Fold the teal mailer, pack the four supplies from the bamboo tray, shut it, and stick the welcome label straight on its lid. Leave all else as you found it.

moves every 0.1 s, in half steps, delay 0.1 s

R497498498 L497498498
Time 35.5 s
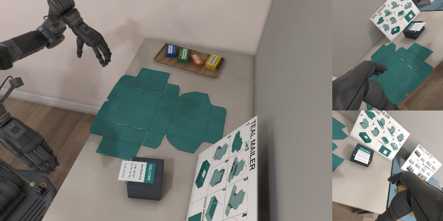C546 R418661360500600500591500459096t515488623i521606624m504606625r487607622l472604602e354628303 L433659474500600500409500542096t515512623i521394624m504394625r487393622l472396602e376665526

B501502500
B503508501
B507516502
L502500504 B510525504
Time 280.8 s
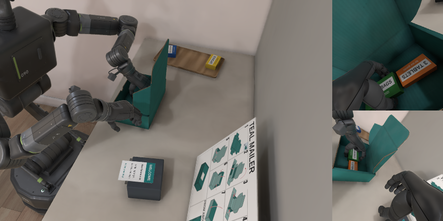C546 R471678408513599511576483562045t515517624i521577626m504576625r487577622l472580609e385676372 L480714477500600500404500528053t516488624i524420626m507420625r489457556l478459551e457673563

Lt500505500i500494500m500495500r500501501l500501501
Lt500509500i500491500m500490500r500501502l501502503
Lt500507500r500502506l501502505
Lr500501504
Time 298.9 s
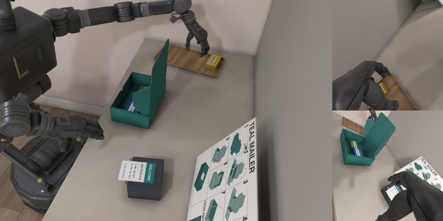C546 R440671383515599508587483547096t515488623i521606624m504606626r487607621l472604602e355677357 L542686536500600500418500557066t515494625i524413626m507412625r490460566l479461559e454658576

hold
hold
hold
L498496499
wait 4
B503500502
B513502511
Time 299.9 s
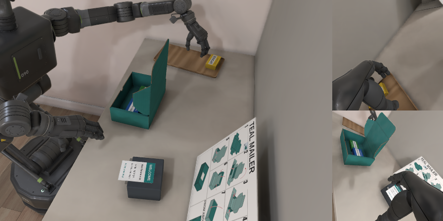C546 R441671383515599508587483547096t515488623i521606624m504606626r487607621l472604602e355677357 L542685536500600500418500557066t515494625i524413626m507412625r490460566l479461559e454658575

B527504523
B541507534
B548508540
B550509541
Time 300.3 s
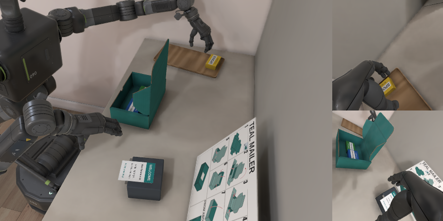C546 R463671387514599509582483554096t515488623i521606624m504606626r487607621l472604602e381677354 L552686548500600500413500550066t515494625i524413626m507412625r490460566l479461559e460658580

B544508537
B533506528
B517503515
hold
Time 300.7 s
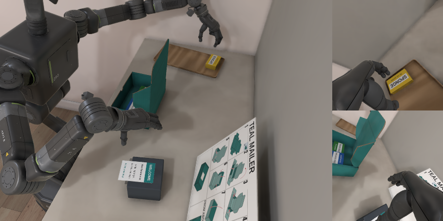C546 R487671394513599510577483561096t515488623i521606624m504606626r487607621l472604602e406677353 L561686561499600500410499543066t515494625i524413626m507412625r490460566l479461559e466658586

hold
L495494497
hold
hold
